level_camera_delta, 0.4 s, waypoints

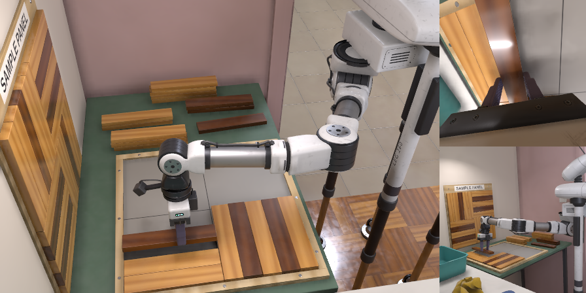R -94 917 717, 2 99 -14, -16 14 98, 44. Base. Camera 977, 0 67 75, 100 0 0

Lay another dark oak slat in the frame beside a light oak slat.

R501513496500500500491
